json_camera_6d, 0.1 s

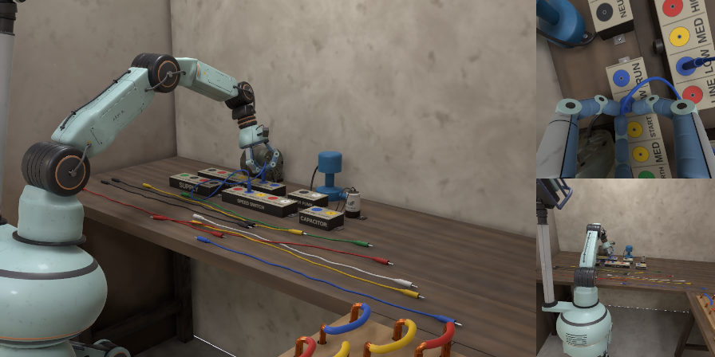R -15 -18 1934, 31 95 3, -95 31 1, 15, tips 0 -15 131, 14 10 133, -13 0 130. Base. Camera 560, -1 -96 -26
{"arm": {"position": [-0.015, -0.018, 1.934], "rotation": [0.000, 0.031, -1.000, -0.952, 0.305, 0.010], "gripper": 0.015, "thumb": [0.000, -0.015, 0.131], "index": [0.014, 0.010, 0.133], "middle": [-0.013, 0.000, 0.130]}, "base": [0.000, 0.000, 0.000]}

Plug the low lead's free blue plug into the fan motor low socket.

{"arm": {"position": [-0.016, -0.022, 1.933], "rotation": [-0.013, 0.172, -0.985, -0.992, 0.123, 0.035], "gripper": 0.016, "thumb": [0.000, -0.016, 0.132], "index": [0.014, 0.008, 0.132], "middle": [-0.014, 0.007, 0.132]}, "base": [0.000, 0.000, 0.000]}
